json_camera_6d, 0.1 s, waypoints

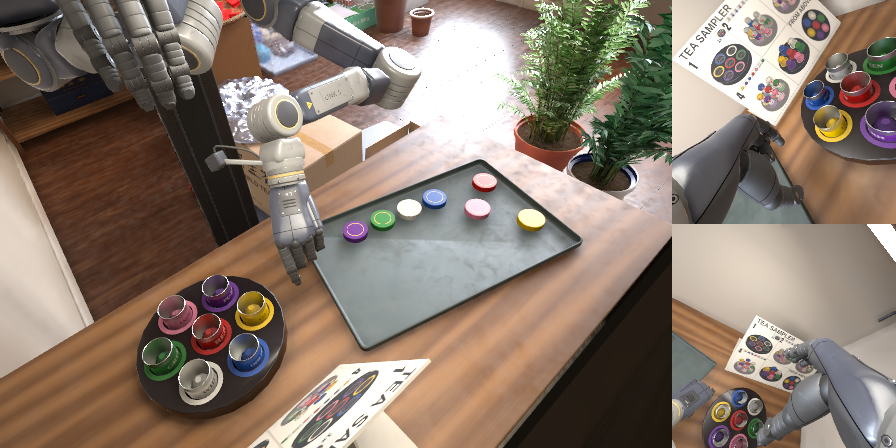R -162 -150 371, 7 68 73, 49 61 -62, 96, tips 15 -12 123, 21 106 124, 4 106 125, -13 107 122, -28 104 102. L -71 64 682, 9 71 70, -18 -68 71, 41, tips 15 -9 124, 15 -85 125, 6 -43 74, -10 -41 66, -21 -40 59. Base. Camera 624, -8 -68 -73
{"right": {"position": [-0.162, -0.150, 0.371], "rotation": [0.867, -0.404, 0.292, 0.493, 0.609, -0.621], "gripper": 0.096, "thumb": [0.015, -0.012, 0.123], "index": [0.021, 0.106, 0.124], "middle": [0.004, 0.106, 0.125], "ring": [-0.013, 0.107, 0.122], "little": [-0.028, 0.104, 0.102]}, "left": {"position": [-0.071, 0.064, 0.682], "rotation": [-0.979, 0.190, -0.073, -0.184, -0.678, 0.711], "gripper": 0.041, "thumb": [0.015, -0.009, 0.124], "index": [0.015, -0.085, 0.125], "middle": [0.006, -0.043, 0.074], "ring": [-0.010, -0.041, 0.066], "little": [-0.021, -0.040, 0.059]}, "base": [0.000, 0.000, 0.000]}

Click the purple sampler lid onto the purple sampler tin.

{"right": {"position": [-0.162, -0.150, 0.371], "rotation": [0.867, -0.404, 0.292, 0.493, 0.608, -0.622], "gripper": 0.096, "thumb": [0.015, -0.012, 0.123], "index": [0.021, 0.106, 0.124], "middle": [0.004, 0.106, 0.125], "ring": [-0.013, 0.107, 0.122], "little": [-0.028, 0.104, 0.102]}, "left": {"position": [-0.011, 0.003, 0.733], "rotation": [-0.983, 0.176, -0.058, -0.165, -0.686, 0.709], "gripper": 0.041, "thumb": [0.015, -0.009, 0.124], "index": [0.015, -0.085, 0.125], "middle": [0.006, -0.043, 0.075], "ring": [-0.010, -0.040, 0.066], "little": [-0.021, -0.039, 0.060]}, "base": [0.000, 0.000, -0.001]}
